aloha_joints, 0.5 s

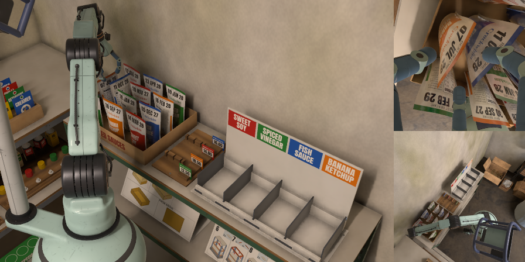R joints -28 47 48 -11 82 142, 579 268 196, 2 -13 -99, -38 -92 11, 62, tips 0 -39 146, 34 20 147, -34 20 147. Torso joints 284. Base. Camera -719 -572 1146, 72 26 -64, 33 -94 -1
[-0.485, 0.815, 0.832, -0.185, 1.428, 2.473, 0.43, 0.000, -0.039, 0.146, 0.034, 0.020, 0.147, -0.034, 0.020, 0.147, 0.284, 0.000, 0.000, 0.000]

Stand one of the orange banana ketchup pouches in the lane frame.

[-0.482, 0.854, 0.930, -0.193, 1.285, 2.484, 0.29, 0.000, -0.029, 0.146, 0.024, 0.014, 0.147, -0.024, 0.014, 0.147, 0.284, 0.000, 0.000, 0.000]
